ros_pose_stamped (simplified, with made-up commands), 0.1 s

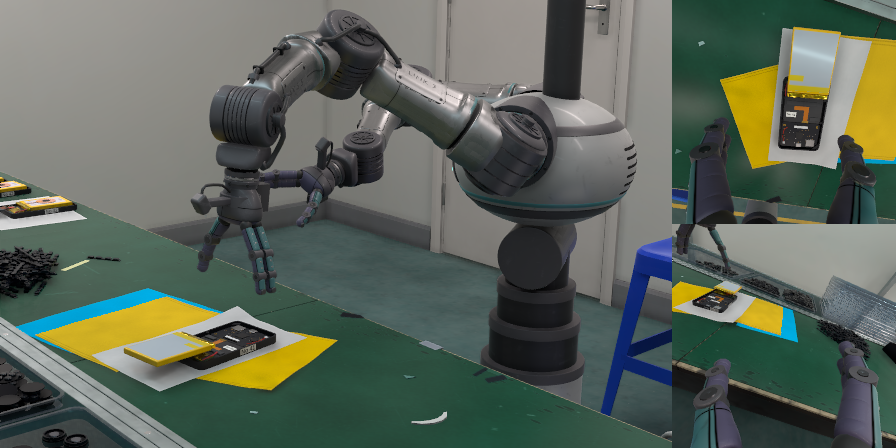R 331 187 852, 42 87 -24, 86 -30 41, 83, tips 0 -50 96, 8 49 97, -8 49 97. L 241 503 848, 6 9 -99, 94 -35 3, 83, tips 0 50 95, 8 -49 97, -8 -49 97. Camera -249 1470 1183, 35 -90 -25, -93 -36 1
right_pose: {position: {x: 0.3313, y: 0.1867, z: 0.8518}, orientation: {x: -0.561, y: -0.555, z: -0.579, w: 0.208}}
right_gripper: {position: 0.0832}
right_thumb: {thumb_x: 0.0000, thumb_y: -0.0505, thumb_z: 0.0957}
right_index: {index_x: 0.0076, index_y: 0.0490, index_z: 0.0968}
right_middle: {middle_x: -0.0076, middle_y: 0.0490, middle_z: 0.0968}
left_pose: {position: {x: 0.2409, y: 0.5032, z: 0.8485}, orientation: {x: -0.821, y: -0.569, z: -0.051, w: 0.018}}
left_gripper: {position: 0.0832}
left_thumb: {thumb_x: 0.0000, thumb_y: 0.0505, thumb_z: 0.0955}
left_index: {index_x: 0.0076, index_y: -0.0490, index_z: 0.0968}
left_middle: {middle_x: -0.0076, middle_y: -0.0491, middle_z: 0.0969}

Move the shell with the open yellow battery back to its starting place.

right_pose: {position: {x: 0.3313, y: 0.1866, z: 0.8518}, orientation: {x: -0.561, y: -0.555, z: -0.579, w: 0.208}}
right_index: {index_x: 0.0076, index_y: 0.0490, index_z: 0.0969}
right_middle: {middle_x: -0.0076, middle_y: 0.0490, middle_z: 0.0969}
left_pose: {position: {x: 0.2334, y: 0.4994, z: 0.8529}, orientation: {x: -0.821, y: -0.568, z: -0.050, w: 0.019}}
left_thumb: {thumb_x: 0.0000, thumb_y: 0.0504, thumb_z: 0.0955}
left_index: {index_x: 0.0076, index_y: -0.0490, index_z: 0.0969}
left_middle: {middle_x: -0.0076, middle_y: -0.0490, middle_z: 0.0970}
